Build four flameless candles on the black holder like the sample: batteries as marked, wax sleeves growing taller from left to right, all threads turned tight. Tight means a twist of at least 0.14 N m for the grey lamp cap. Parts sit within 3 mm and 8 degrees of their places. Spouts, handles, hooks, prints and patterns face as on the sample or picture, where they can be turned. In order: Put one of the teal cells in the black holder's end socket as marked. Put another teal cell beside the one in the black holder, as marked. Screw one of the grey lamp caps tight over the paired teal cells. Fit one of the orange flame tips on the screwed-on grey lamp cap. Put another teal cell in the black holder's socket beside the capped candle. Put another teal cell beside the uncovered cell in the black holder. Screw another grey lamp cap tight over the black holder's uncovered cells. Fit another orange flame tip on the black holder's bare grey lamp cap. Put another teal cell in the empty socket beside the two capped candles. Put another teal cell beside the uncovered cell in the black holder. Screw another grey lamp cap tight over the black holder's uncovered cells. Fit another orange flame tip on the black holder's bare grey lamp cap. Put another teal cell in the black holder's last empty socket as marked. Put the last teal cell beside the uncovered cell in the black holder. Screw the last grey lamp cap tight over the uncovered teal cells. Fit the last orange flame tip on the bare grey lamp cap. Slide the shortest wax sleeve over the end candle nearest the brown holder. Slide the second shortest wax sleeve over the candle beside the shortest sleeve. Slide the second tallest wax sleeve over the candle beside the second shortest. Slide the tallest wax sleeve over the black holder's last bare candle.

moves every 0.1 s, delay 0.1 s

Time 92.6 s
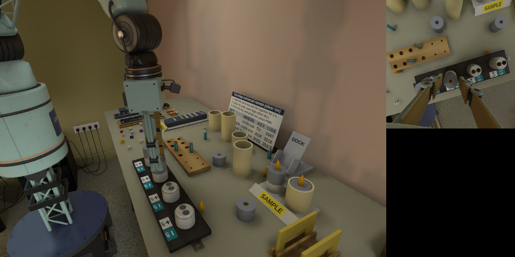C525 R468586386501600500502500400056e417399413

R499472509500496500500
R498466519500493500467
R494472535500491500500
R493485546500491501500
R492495552500492501500
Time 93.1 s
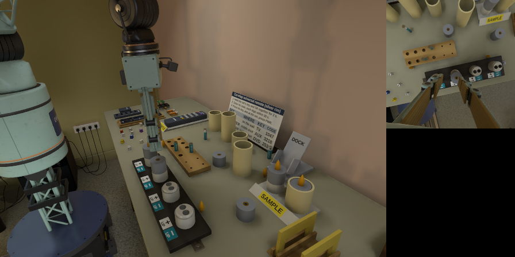C525 R467573394501600500511500401047e411388422

R491499553501492501500
R492503553501491501500
R492507553502491501500
R492515550502492501500
R493523543502492501500
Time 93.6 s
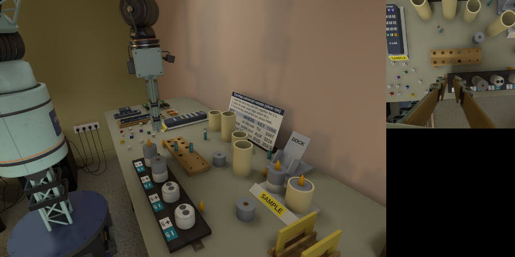C525 R464573423501600499527498404022e412383440

R495530532502492500500
R497532519502492500500
R498525508502493500500
R500516502501496500500
R499507500501498500500
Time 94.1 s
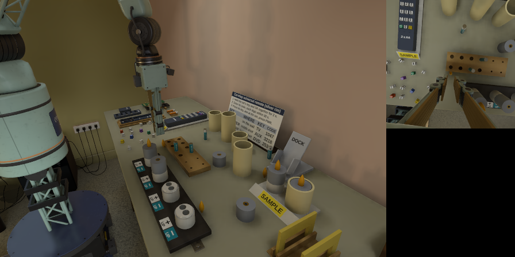C525 R462587438500600499541499409022e423391448

hold
hold
hold
hold
R500507500
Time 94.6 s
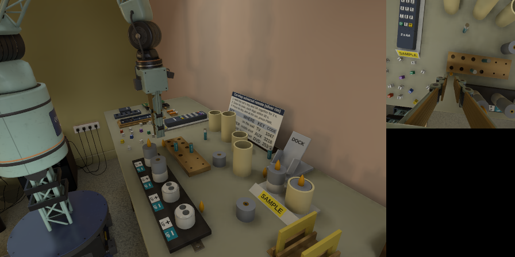C525 R461589438500600500543500410022e424392447

R501514500
R501521499
R500523500
R500519500
R499512500
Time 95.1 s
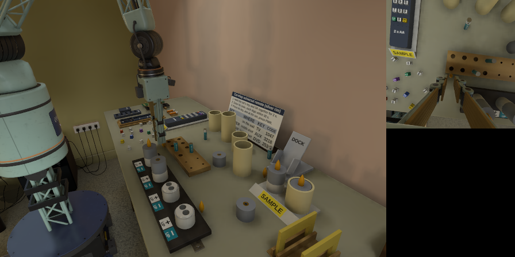C525 R462597438500600500543500410022e430399445

R499505500
hold
hold
R500500500500500500487
hold
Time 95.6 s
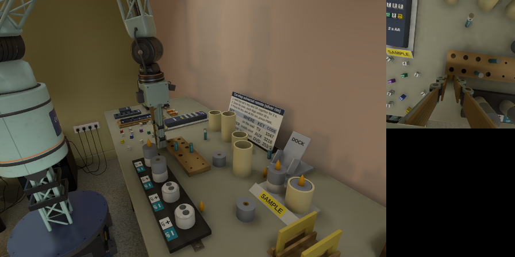C525 R461600438500600500543500410022e432401445

hold
hold
hold
hold
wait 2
R500493500500496500500
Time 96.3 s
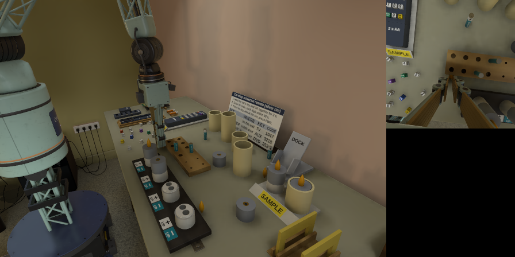C525 R461600438500600500543500410012e432401445

R500484499500492500500
R501471497500489500500
R501462493500487500500
R502458486500485500500
R503460478500485500500
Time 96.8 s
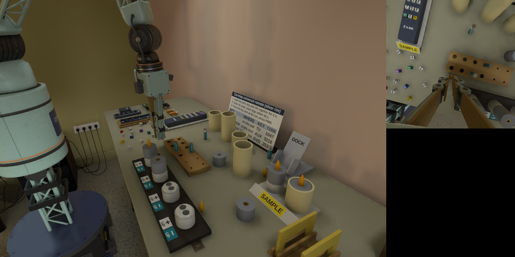C525 R462588437501600500557500418012e424392446

R505467468500485501500
R505475460500485501500
R506486454500484501500
R506494452499484501500
R507499451499485500500
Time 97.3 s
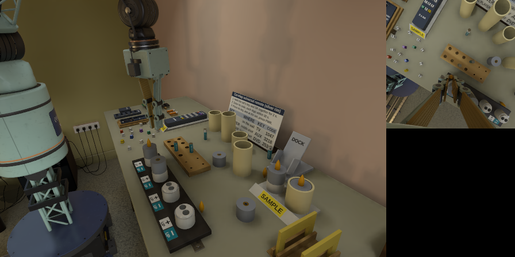C525 R464572419500600501579500438012e411383436

R507500451499485500500
R507502451499485500500
R507505453498485500500
R505511460498485499500
R504515470498486499500
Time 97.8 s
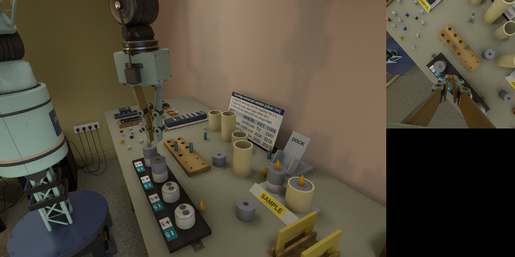C525 R467572392500600502593501464012e410388420

R503514483498489499500
R501512493498492500500
R500506498
hold
hold
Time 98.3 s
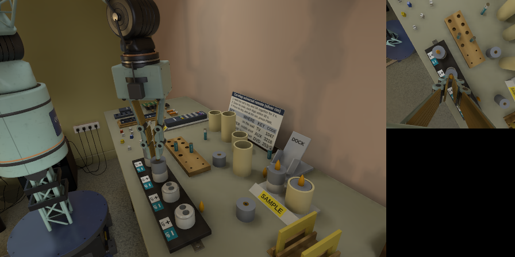C525 R468578383500600501598500482012e413394414

R500501500
R500503500
R500504501
R500505501
R500506500
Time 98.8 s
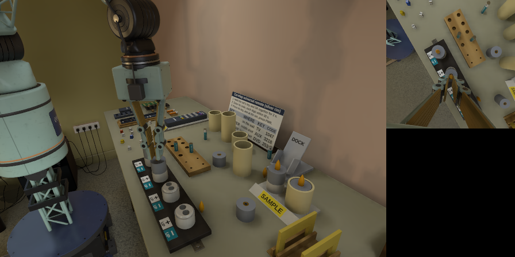C525 R468579383500600500598500482012e413394414

R500506499
R500506500
R500507500
R500508500
R500508500
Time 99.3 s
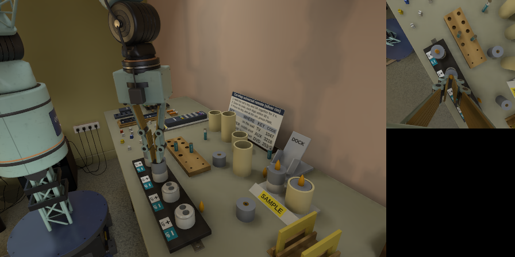C525 R468582383500600500598500481012e415396413

R500507500
R500500500
hold
hold
hold
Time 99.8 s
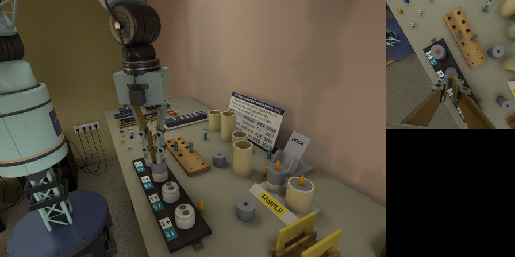C525 R468582383500600500598500481012e415396413

hold
hold
R500500500500500500513
hold
hold
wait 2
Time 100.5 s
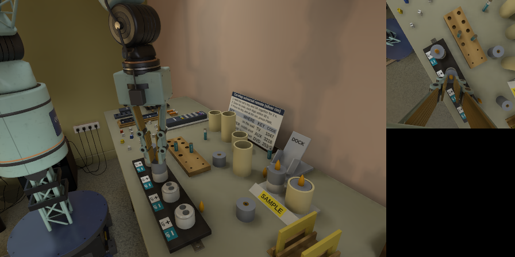C525 R468582383500600500598500481025e415396413

hold
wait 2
R500492500
R500484501500498500505
R501475504500492500500
R503473510500486500500
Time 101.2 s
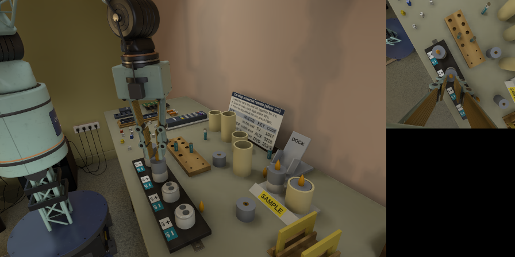C525 R468579383500600500598500483025e413394414

R505480522500484500500
R508493532500483500500
R510504537500483501500
R509509537500484501500
R509513536501484500500
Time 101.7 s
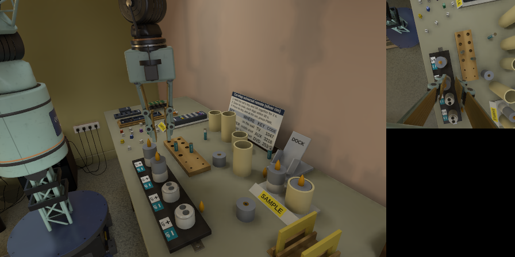C525 R472572398500600499599500515030e412388424

R509514536501483500500
R509515536501483500500
R509516534501483500500
R507516529501484499500
R505514524501484499500
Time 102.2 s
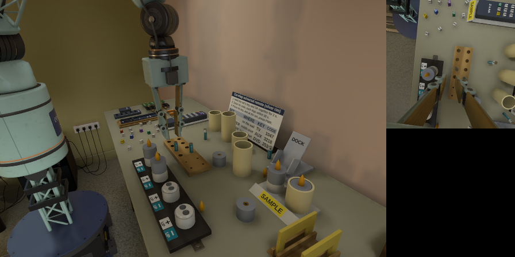C525 R477580417499600499589501546030e421392435

R504511516501487499500
R503509508501491500500
R501504503
R500501501
hold
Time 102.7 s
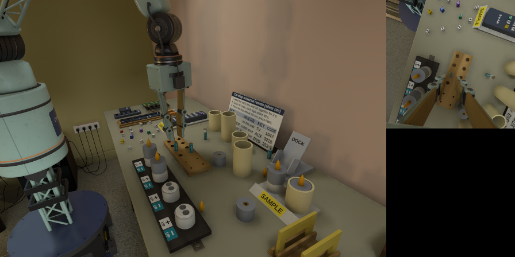C525 R479585424500600499579501561030e426396440

hold
hold
R500505500
R500510500
R501516500
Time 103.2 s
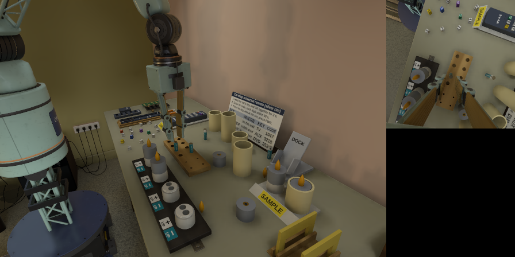C525 R479586424500600500579500561030e426396439

R500518500
R500515500
R500509500
R500503500
hold
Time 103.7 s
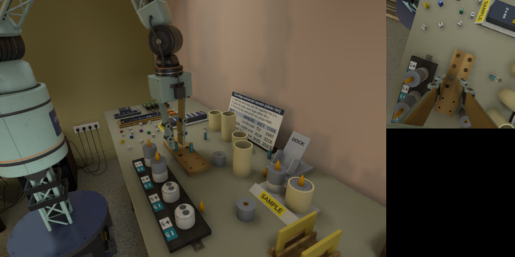C525 R479593424500600500579500561030e430402438

hold
R500500500500500500481
hold
hold
hold
hold
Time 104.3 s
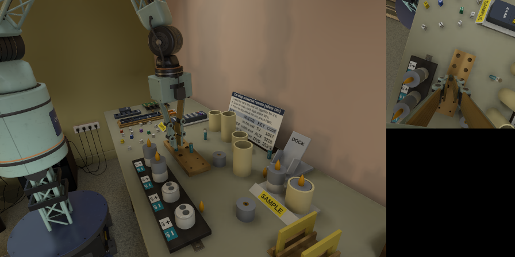C525 R479593424500600500579500561013e430402438

hold
R499493500500498500500
R500484499500495500500
R500470495500490500500
R501462488500486500500
R501463477501484500500
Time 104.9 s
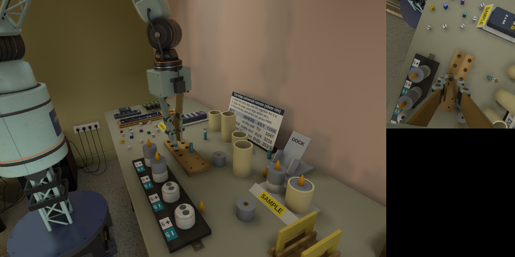C525 R479586423500600500574500567013e426397439

R502470465501484501500
R503481456500484501500
R503489453500484500500
R503496451499484500500
R503499450499484500500
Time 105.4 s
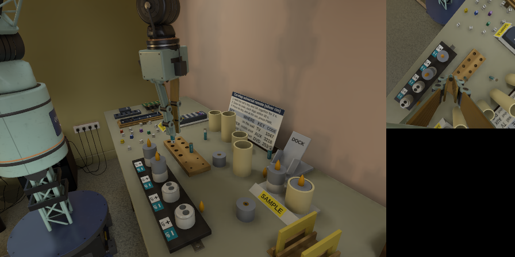C525 R480572406501600501553499585013e416390428

R503500450499484500500
R504501449499483500500
R503503451498483500500
R503508453498484500500
R503514461498484499500
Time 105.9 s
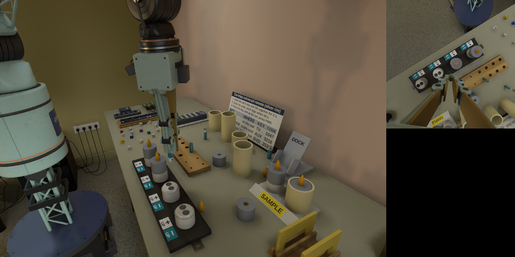C525 R481571379500600502523498597013e415397412

R502519472498485499500
R501518485498488499500
R500513495498491500500
R500506499
hold
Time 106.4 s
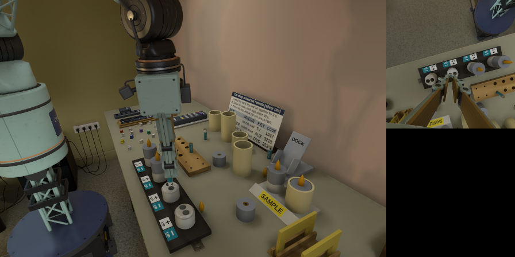C525 R481580363500600501494499600013e417405403

R500501500499500499500
hold
hold
hold
R500501501
R500504501
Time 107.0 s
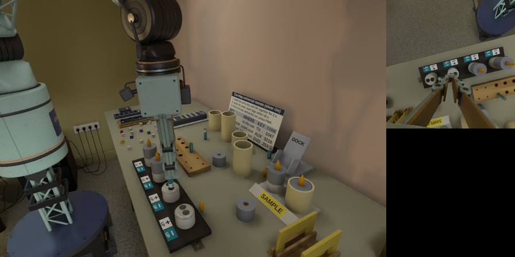C525 R481580363500600500493500600013e417405403

R500505500
R500506500
R499506500
R500506500
R500505500
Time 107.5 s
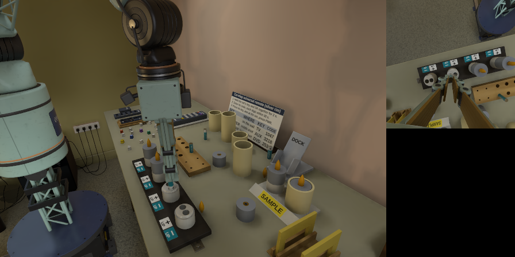C525 R481583363500600500493500600013e418406403

R500505500
R500506500
R500506500
R500505500
R500505500
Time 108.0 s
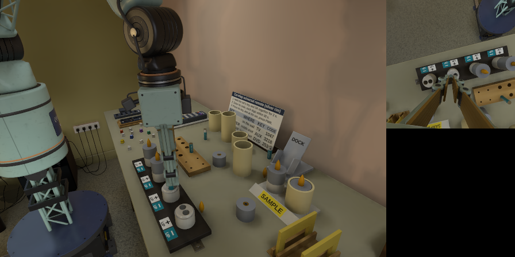C525 R481586363500600500493500600013e420409402

R500505500
R500506500
R500506500
R500505500500500500512
hold
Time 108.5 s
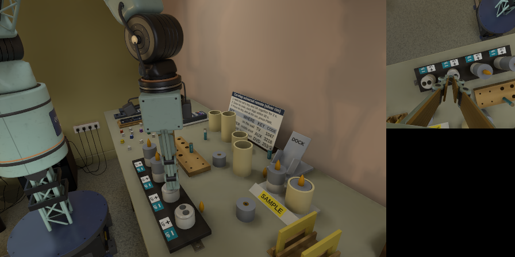C525 R481589363500600500493500600013e421411401

hold
R500500500
hold
hold
hold
hold
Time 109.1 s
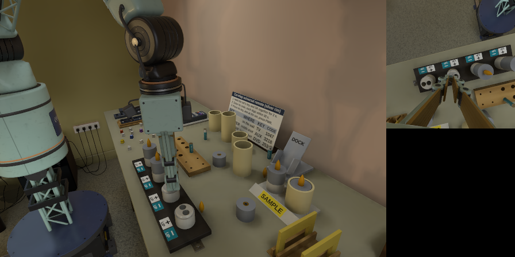C525 R481590363500600500493500600013e421411401

hold
hold
R500493500500499500500
R500483501500497500505
R501469506500492500500
R504462514500488500500
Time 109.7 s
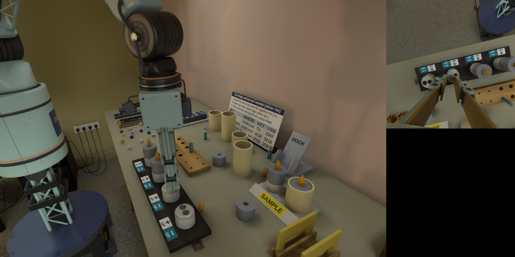C525 R481586363501600500491500600025e420409402

R508466529500487501500
R511478542500487501500
R514492550500487501500
R514500552501487501500
R514507552501487501500
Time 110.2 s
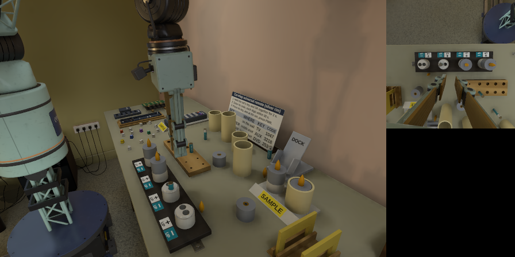C525 R486572380501600499468501595030e418398416

R514508551501487500500
R514507551501487500500
R513507551501487500500
R513508552502487500500
R514508552502487500500
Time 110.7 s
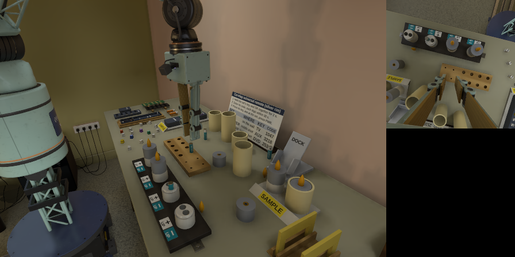C525 R495576408500600498445501584030e426398433

R514508551502487499500
R514507551501487499500
R513508551501487500500
R513509550502487500500
R511510543502487499500
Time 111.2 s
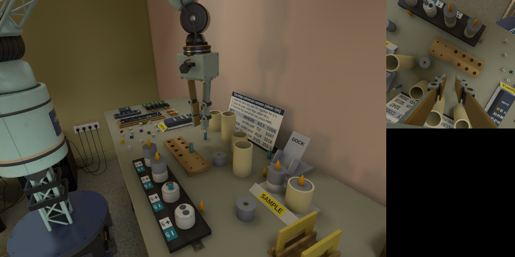C525 R502579434500600499428501569030e433401451

R510510535501488499500
R507509523501490499500
R504507513502493499500
R501504504502497500500
R500502500501499500500
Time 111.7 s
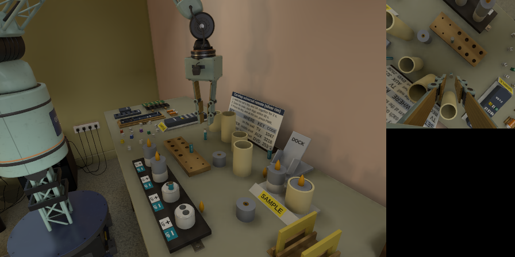C525 R508585453500600499414501551030e438406461

hold
hold
R500500500
hold
hold
R500505500
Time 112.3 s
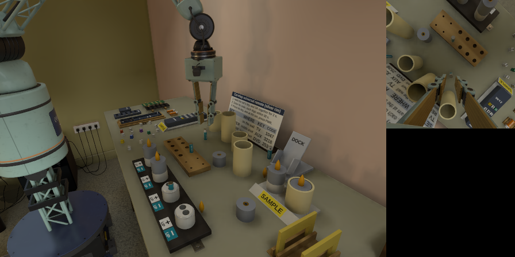C525 R508585453500600500413500550030e438406460

R500510500
R500516500
R500518500
R500515500
R500509500
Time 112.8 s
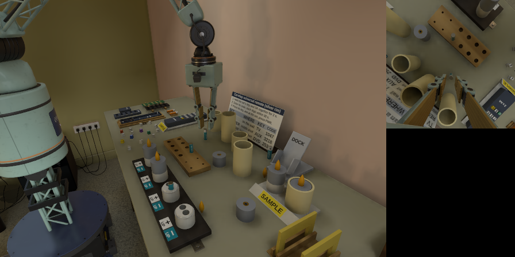C525 R508592453500600500413500550030e441410460

R500504500
hold
hold
R500499500500500500481
hold
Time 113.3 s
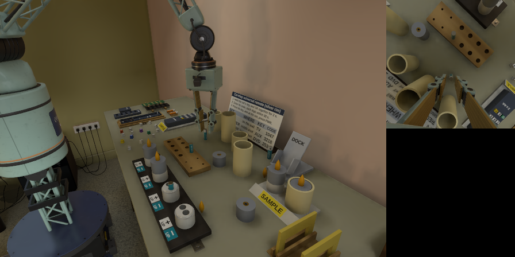C525 R508594453500600500413500550030e442412460

hold
hold
hold
hold
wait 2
R500494500500497500500
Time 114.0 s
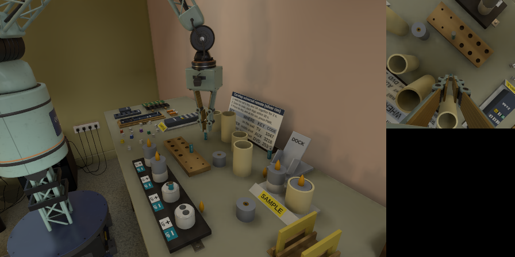C525 R508594453500600500413500550013e442412460

R499485499500494500500
R497472493500491500500
R495465484500488500500
R491467471500487500500
R487476461500487501500
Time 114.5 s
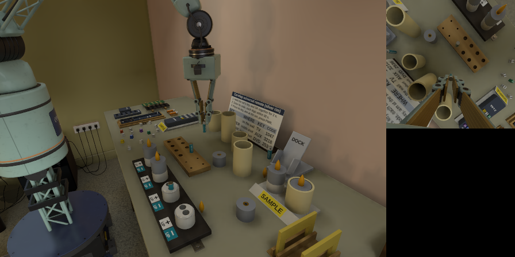C525 R507583450501600500407501538013e436404458

R485487455500488501500
R485494453500488501500
R484499452500488501500
R484501451500488501500
R484501451499487500500
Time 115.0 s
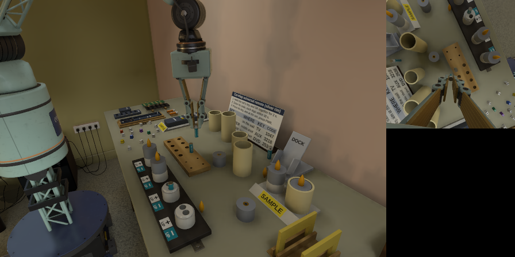C525 R497576423500600501401500512013e428398443

R484501452499487500500
R484501452498488501500
R484501451498488501500
R484501452499488500500
R484501452499488500500
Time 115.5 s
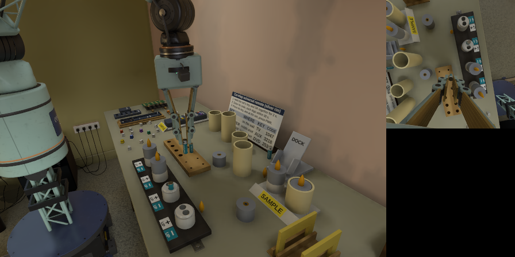C525 R488577397500600501401501487013e422398426

R484501452498487500500
R485502454498487501500
R486504459499488501500
R489506467499488500500
R493506479498491500500
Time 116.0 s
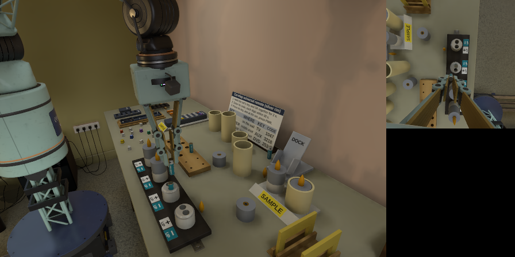C525 R479578372500600502407501464013e417400410

R497505489498494500500
R499504496
hold
hold
R501500501499500500500
